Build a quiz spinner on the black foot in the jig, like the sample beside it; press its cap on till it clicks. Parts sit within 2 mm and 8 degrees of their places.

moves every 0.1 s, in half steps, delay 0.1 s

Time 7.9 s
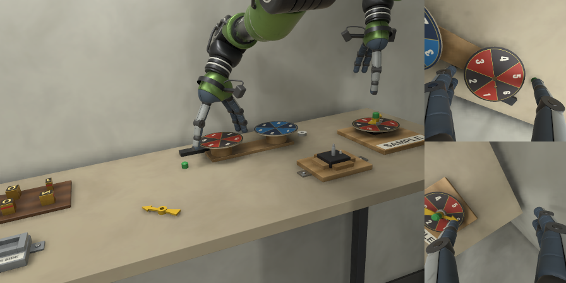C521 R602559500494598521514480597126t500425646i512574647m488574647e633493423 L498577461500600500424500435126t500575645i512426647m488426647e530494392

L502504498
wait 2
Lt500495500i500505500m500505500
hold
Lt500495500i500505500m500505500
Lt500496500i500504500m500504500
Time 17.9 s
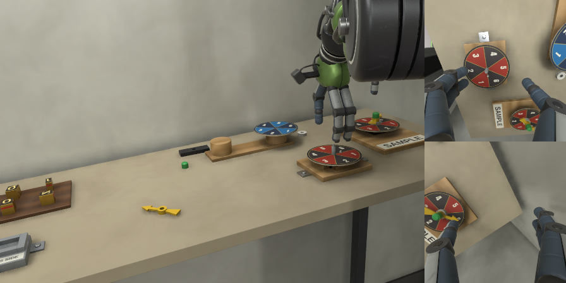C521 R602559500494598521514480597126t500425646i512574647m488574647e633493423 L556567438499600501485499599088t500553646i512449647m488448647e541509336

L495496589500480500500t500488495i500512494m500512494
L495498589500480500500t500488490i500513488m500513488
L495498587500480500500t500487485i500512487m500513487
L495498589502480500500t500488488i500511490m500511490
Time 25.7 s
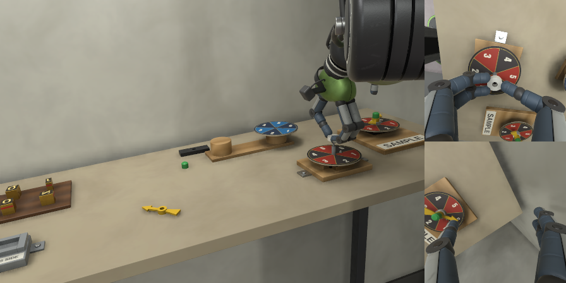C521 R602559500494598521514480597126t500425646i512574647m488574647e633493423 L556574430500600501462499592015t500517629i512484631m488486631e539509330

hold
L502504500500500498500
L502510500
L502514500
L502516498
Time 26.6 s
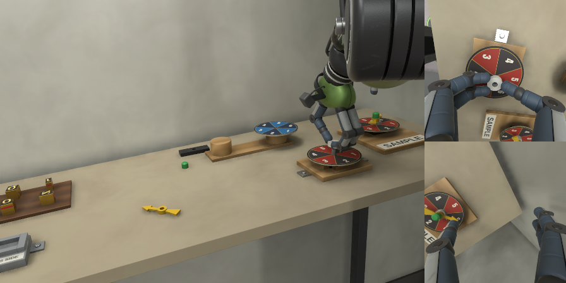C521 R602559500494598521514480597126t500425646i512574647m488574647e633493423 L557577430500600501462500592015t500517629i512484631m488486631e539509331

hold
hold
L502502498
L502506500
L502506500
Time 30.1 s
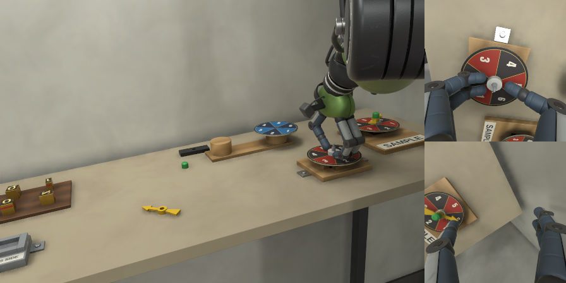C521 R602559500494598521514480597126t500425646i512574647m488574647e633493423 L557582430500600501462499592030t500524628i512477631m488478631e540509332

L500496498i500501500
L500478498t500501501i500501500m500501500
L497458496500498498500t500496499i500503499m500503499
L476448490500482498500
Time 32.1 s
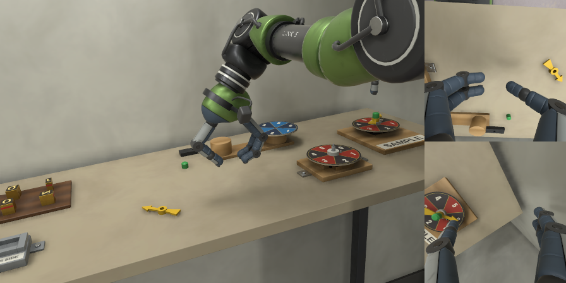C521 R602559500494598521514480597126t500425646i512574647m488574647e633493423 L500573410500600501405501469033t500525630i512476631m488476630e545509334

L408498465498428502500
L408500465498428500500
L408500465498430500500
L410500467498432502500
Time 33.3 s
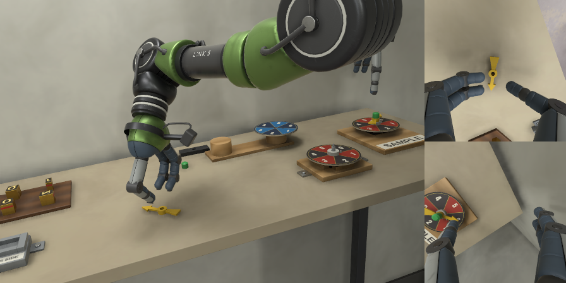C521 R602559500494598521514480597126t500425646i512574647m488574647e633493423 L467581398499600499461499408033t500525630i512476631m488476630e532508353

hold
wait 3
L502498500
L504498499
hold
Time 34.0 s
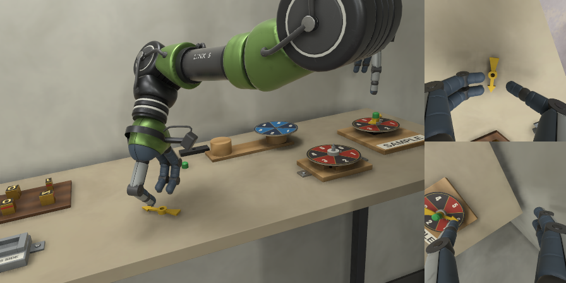C521 R602559500494598521514480597126t500425646i512574647m488574647e633493423 L467582398499600499461499408033t500525630i512476631m488476630e532508353

hold
hold
L503508504
L503520506500502500500
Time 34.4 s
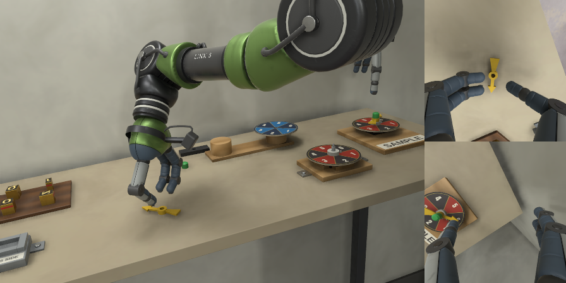C521 R602559500494598521514480597126t500425646i512574647m488574647e633493423 L467582398499600499461499408033t500525630i512476631m488476630e532508353

L503528506
L502528502
L502526500
L502522500
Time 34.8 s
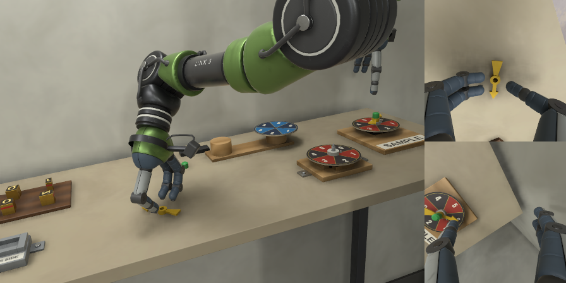C521 R602559500494598521514480597126t500425646i512574647m488574647e633493423 L468587399499600499460499408033t500525630i512476631m488476630e531508354

L502518500
L502514498
L502508498
L502506498
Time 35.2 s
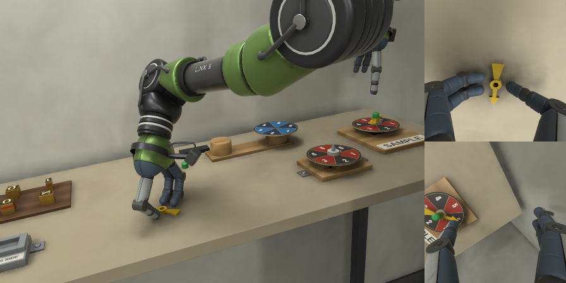C521 R602559500494598521514480597126t500425646i512574647m488574647e633493423 L468589399499600499461498408032t500525629i512476631m488476630e531508355

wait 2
Lt500497501i500504500m500504500
Lt500496501i500505500
Lm500505500
Lt500496500i500505500m500505500
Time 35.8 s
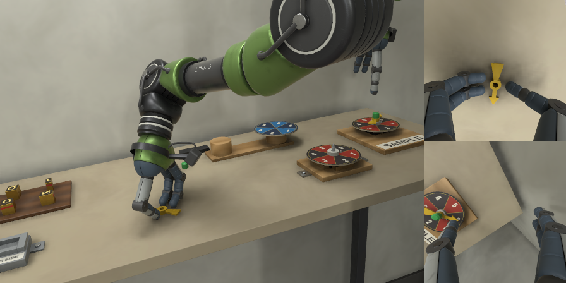C521 R602559500494598521514480597126t500425646i512574647m488574647e633493423 L468590399499600498461498408029t500524629i512479631m488478630e530508355

Lt500496500i500505500m500504500
Lt500496500i500505500m500504500
Lt500496501i500505500m500505500
Lt500496501i500505500
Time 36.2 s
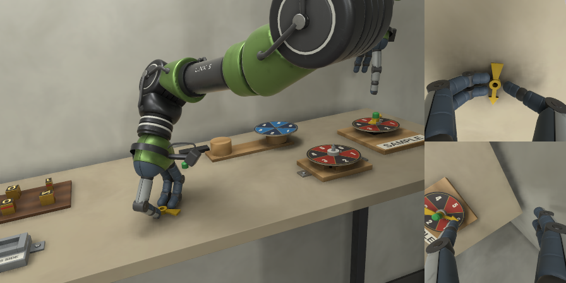C521 R602559500494598521514480597126t500425646i512574647m488574647e633493423 L468590399499600499461498408020t500520628i512484630m488483630e530508355

Li500505500m500505500
Lt500496501i500505500m500505500
Lt500496501i500502500
Lt500501501i500499500m500505500
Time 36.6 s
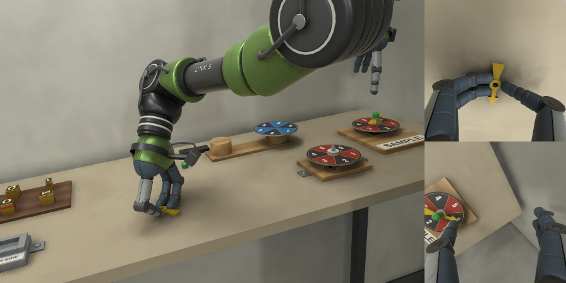C521 R602559500494598521514480597126t500425646i512574647m488574647e633493423 L468590399499600499460498408011t500517629i512489631m488488630e530508355

Lt500499500i500502499m500501500
Lt500498499i500504498m500502499
hold
L504498497t500497499
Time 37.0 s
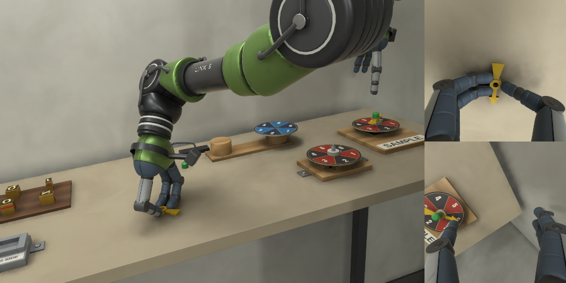C521 R602559500494598521514480597126t500425646i512574647m488574647e633493423 L468590399499600499460498408010t500517629i512489631m488490631e530508355

L504488497m500501499
L502470498
L502450500t500497499
L511426502500504500500t500498499i500502499
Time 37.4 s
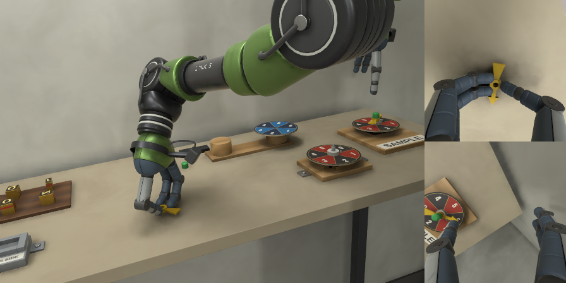C521 R602559500494598521514480597126t500425646i512574647m488574647e633493423 L468588399499600499460499408010t500516629i512490631m488490630e531508354

L526412507500508500500
L558424517500520498500
L589450529500530498500
L611476535500538498500t500497499m500502499
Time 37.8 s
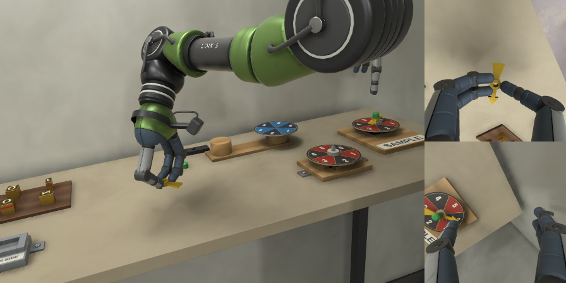C521 R602559500494598521514480597126t500425646i512574647m488574647e633493423 L472574401499600499456499410010t500516629i512490631m488490630e535509351

L619488538502542500500i500503499
L620492540502542500500
L622494539502542498500
L620494540500542498500
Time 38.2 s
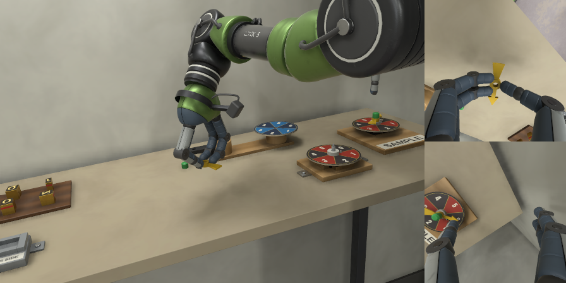C521 R602559500494598521514480597126t500425646i512574647m488574647e633493423 L495571409499600499433499426009t500516629i512490631m488490630e542509342

L620494540502542498500
L620494540502542498500
L622494539502542498500
L622494539502542498500
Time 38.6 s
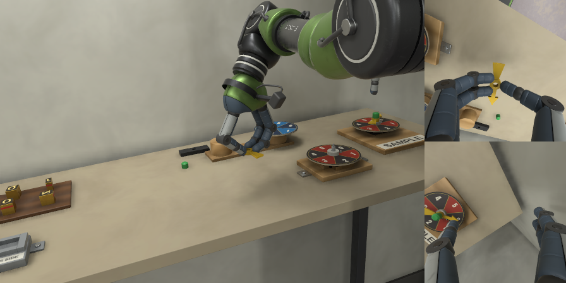C521 R602559500494598521514480597126t500425646i512574647m488574647e633493423 L513570415499600499418499443009t500516629i512490631m488490630e543509340

L622494539502542498500
L620494542500542498500
L620494542500542498500
L616494541502542498500
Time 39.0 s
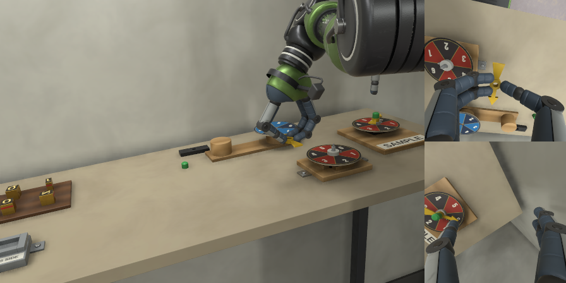C521 R602559500494598521514480597126t500425646i512574647m488574647e633493423 L534569422499600500406499465009t500516629i512490631m488490630e543509342

L607496536502538498500
L583508527502528498500
L554518516500518498500
L528524507500510498500
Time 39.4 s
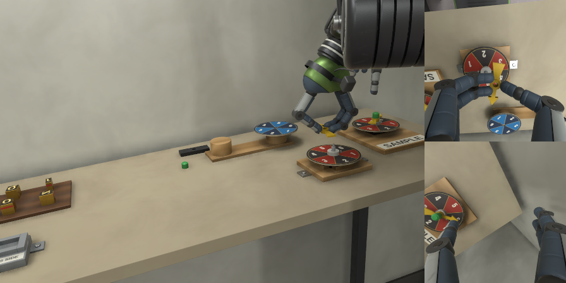C521 R602559500494598521514480597126t500425646i512574647m488574647e633493423 L553569429499600500401499488009t500516629i512490631m488490630e545509348

L511522502
L502516500
L500510498
hold
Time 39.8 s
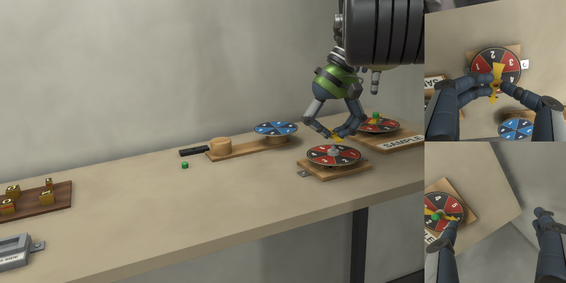C521 R602559500494598521514480597126t500425646i512574647m488574647e633493423 L557573430500600500400500492009t500516629i512490631m488490630e546509350

hold
hold
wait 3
L497500496
hold
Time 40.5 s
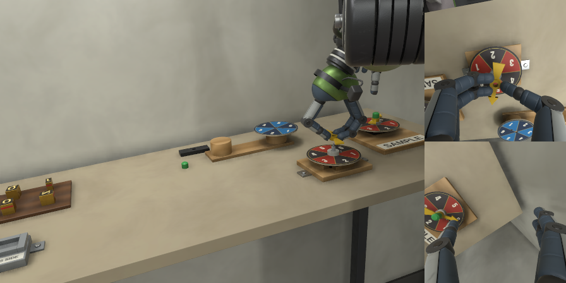C521 R602559500494598521514480597126t500425646i512574647m488574647e633493423 L557573430500600500400500492009t500516629i512490631m488490630e546509350

hold
hold
L500504498498500500500
L500510500496500499500
L500514500
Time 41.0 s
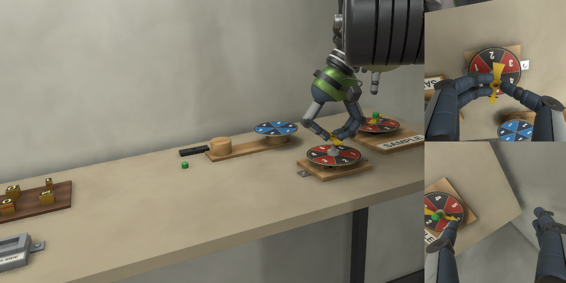C521 R602559500494598521514480597126t500425646i512574647m488574647e633493423 L556574430500600499400500492009t500516629i512490631m488490630e546509350

L500514500
L500512498
L500508498
hold
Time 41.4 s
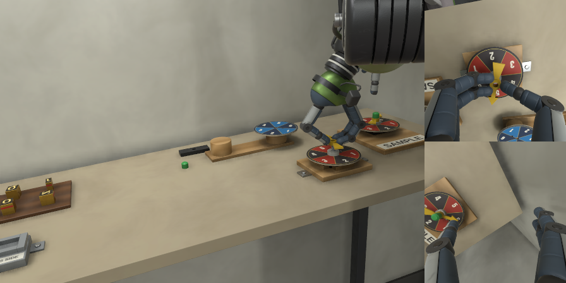C521 R602559500494598521514480597126t500425646i512574647m488574647e633493423 L556576430501600498400500492009t500516629i512490631m488490630e546509351

hold
L500500498
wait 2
L502504498
L502508498
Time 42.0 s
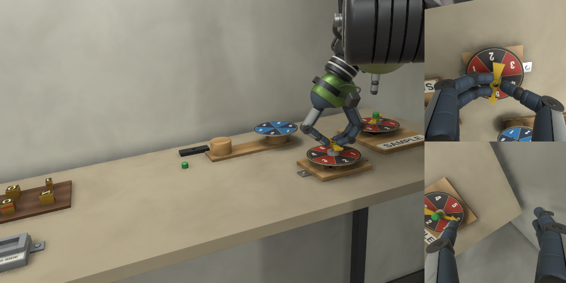C521 R602559500494598521514480597126t500425646i512574647m488574647e633493423 L556577430501600498400500492009t500516629i512490631m488490630e546509351

L502512498
L500510498
L500508498
L500506498
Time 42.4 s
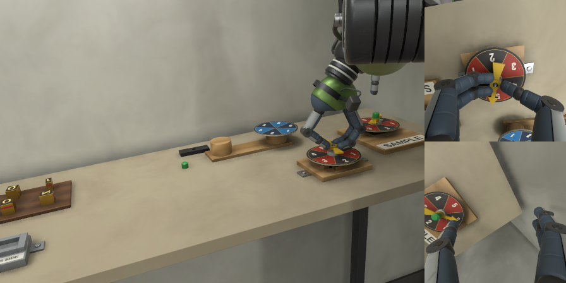C521 R602559500494598521514480597126t500425646i512574647m488574647e633493423 L557579430501600498400500492009t500516629i512490631m488490630e546509352

hold
hold
hold
Lt500498499i500502499
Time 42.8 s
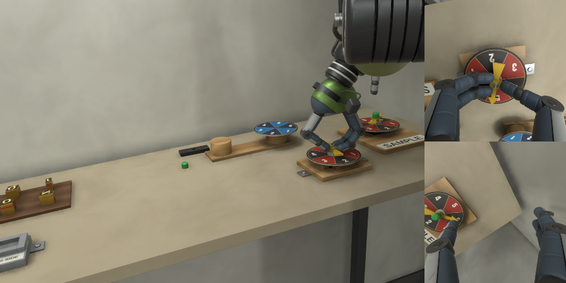C521 R602559500494598521514480597126t500425646i512574647m488574647e633493423 L556580430501600498400500492010t500516629i512490631m488489630e546509352

Lt500499500i500501500m500501500
Lt500501500i500499500m500499500
Lt500502500i500498500m500498500
Lt500504500i500496500m500496500
Lt500505500i500495500m500495500
Lt500509500i500488500m500489500
Lt500505500
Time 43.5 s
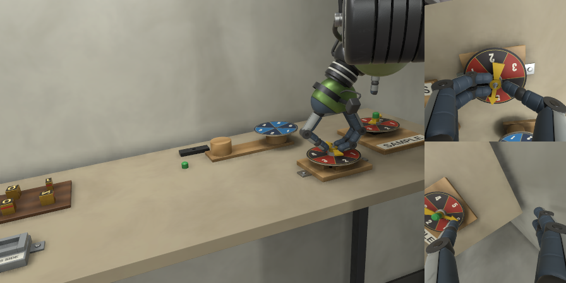C521 R602559500494598521514480597126t500425646i512574647m488574647e633493423 L557580430501600498400500492017t500520629i512486631m488486631e546509352

Li500493499
hold
L500496498
L500476498
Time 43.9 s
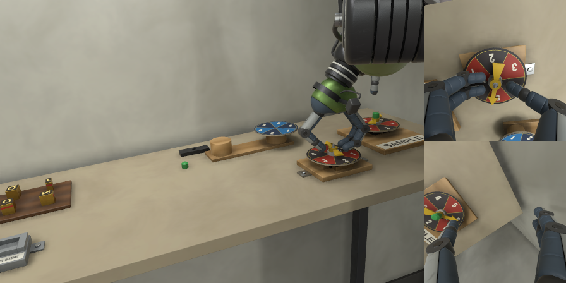C521 R602559500494598521514480597126t500425646i512574647m488574647e633493423 L557580430501600498400500492031t500525629i512477631m488477631e546509352

L492458500
L457456508
L416470516
L384484521
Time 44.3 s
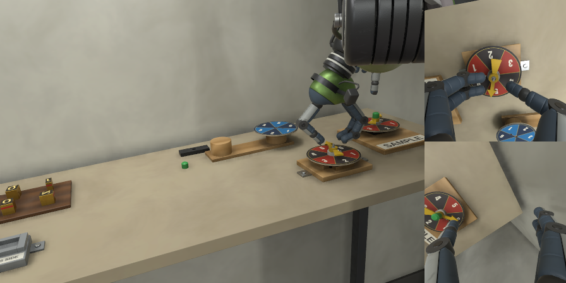C521 R602559500494598521514480597126t500425646i512574647m488574647e633493423 L552574431501600498400501492031t500525629i512477630m488477631e545509351

L372494523502500502500
L368498524
L368500526
L368498526
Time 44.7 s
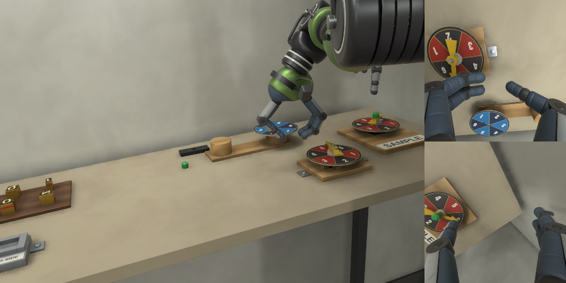C521 R602559500494598521514480597126t500425646i512574647m488574647e633493423 L533573435501600498400501492031t500525629i512477630m488477631e543509351

L368498526
L367498526
L367500526502500502500
L367500526
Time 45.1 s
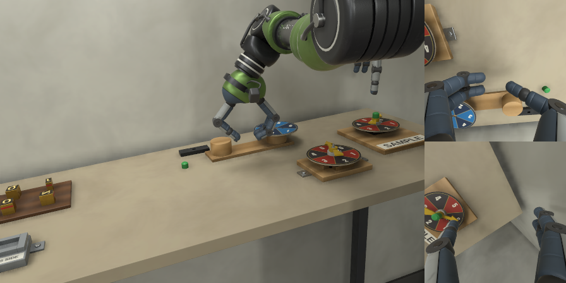C521 R602559500494598521514480597126t500425646i512574647m488574647e633493423 L510573440501600498400501492031t500525629i512477630m488477631e540508357

L368498526
L370500525
L380504523503502504500
L416522516
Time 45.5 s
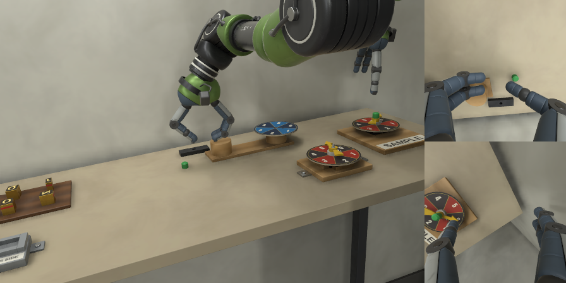C521 R602559500494598521514480597126t500425646i512574647m488574647e633493423 L486573445501600499400501492031t500525629i512477630m488477631e533506366

L455538509
L486540501
L498532498
L502520498
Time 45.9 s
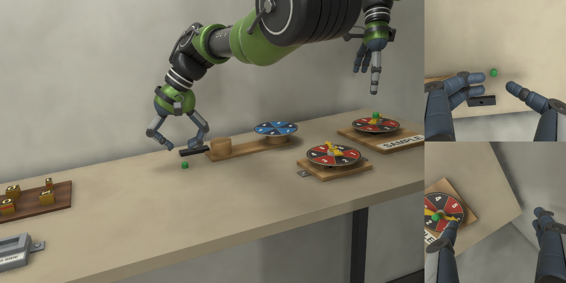C521 R602559500494598521514480597126t500425646i512574647m488574647e633493423 L475578447500600500400500493031t500525629i512477630m488477631e528503372

L502512500
L502506500
hold
hold
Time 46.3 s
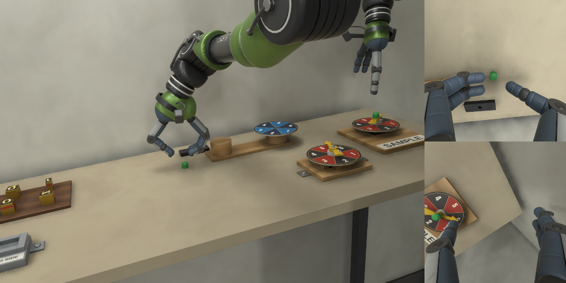C521 R602559500494598521514480597126t500425646i512574647m488574647e633493423 L475582447500600500400500493031t500525629i512477630m488477631e528503372

hold
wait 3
L502496500
hold
hold
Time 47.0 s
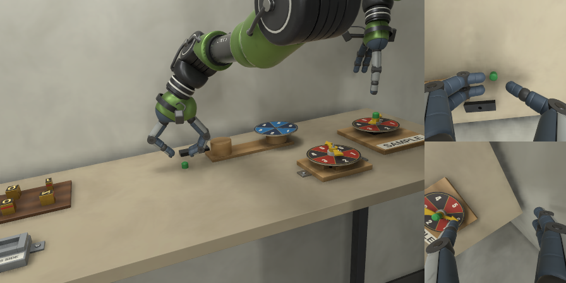C521 R602559500494598521514480597126t500425646i512574647m488574647e633493423 L475582447500600500400500493031t500525629i512477630m488477631e528503372

L502498498
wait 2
L502512500500498498500
L505526503
L505532503
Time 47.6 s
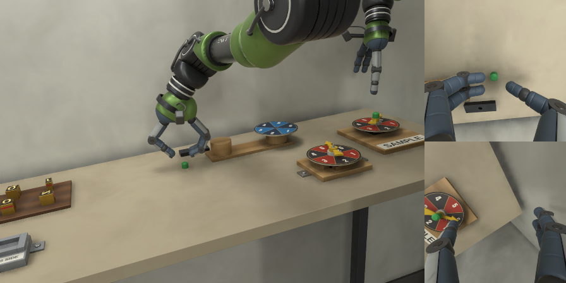C521 R602559500494598521514480597126t500425646i512574647m488574647e633493423 L475583447500600500400500492031t500525629i512477630m488477631e528503372

L502530502
L502524498
L502520498
hold
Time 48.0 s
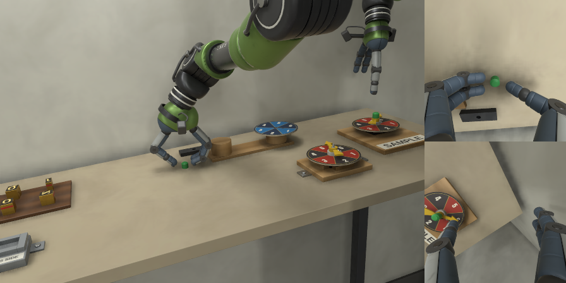C521 R602559500494598521514480597126t500425646i512574647m488574647e633493423 L476588448501600500400501492031t500525629i512477630m488477631e527502375

hold
hold
Lt500496500i500504500m500504500
Lt500495500i500505500m500505500
Lm500505500
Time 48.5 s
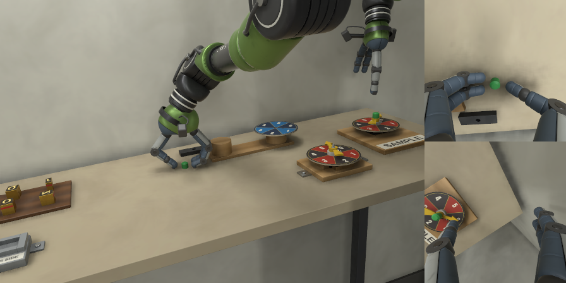C521 R602559500494598521514480597126t500425646i512574647m488574647e633493423 L476589448500600500400500492030t500524629i512477630m488477631e527502376

Lt500495500i500505500m500505500
Lt500495500i500505500m500505500
Li500505500m500505500
Lt500495500i500505500m500505500
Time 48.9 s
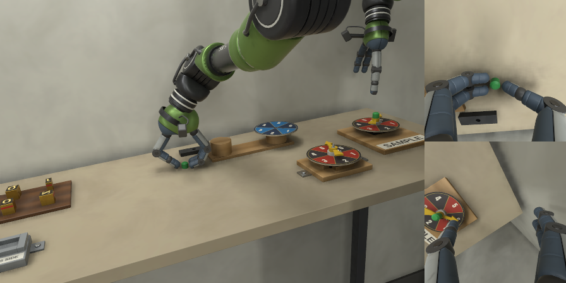C521 R602559500494598521514480597126t500425646i512574647m488574647e633493423 L476589448500600500400500492016t500517629i512484630m488484631e527502376

Lt500495500i500505500m500505500
Li500505500m500505500
Lt500500501i500505500m500505500
Lt500499499i500501499m500501499
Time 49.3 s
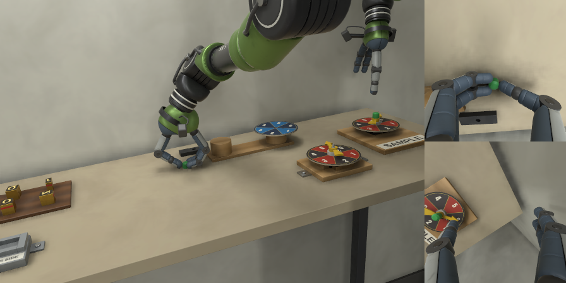C521 R602559500494598521514480597126t500425646i512574647m488574647e633493423 L476589448500600500400500492008t500513630i512488631m488489631e527502376

Lt500497498i500501499m500501499
hold
L500492498t500496498i500502499m500502499
L500482498
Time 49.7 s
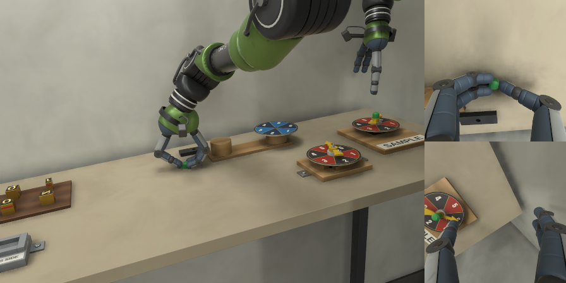C521 R602559500494598521514480597126t500425646i512574647m488574647e633493423 L476589448501600500400500492007t500513629i512489631m488489631e527502376

L502466498
L504450497
L513428495
L531416492
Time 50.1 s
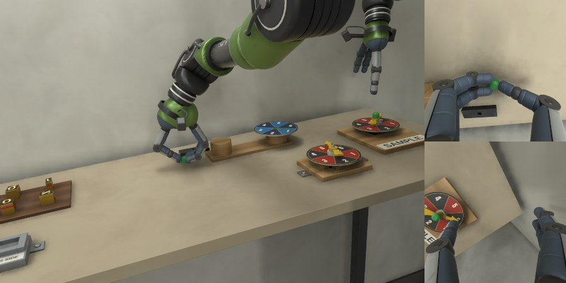C521 R602559500494598521514480597126t500425646i512574647m488574647e633493423 L476584448500600500400500492007t500513629i512489631m488489631e528503374

L564430485
L597456477
L617480473
L623488472
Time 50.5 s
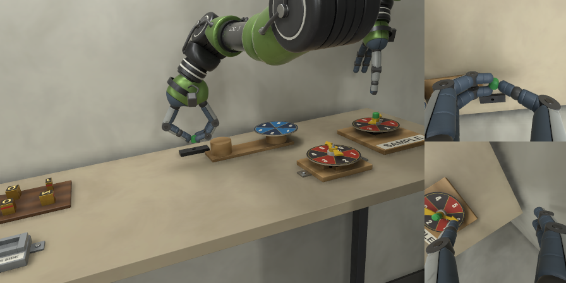C521 R602559500494598521514480597126t500425646i512574647m488574647e633493423 L488572445500600500400500492007t500513629i512489631m488489631e535506364

L623492472
L623494470
L623494470
L623494470
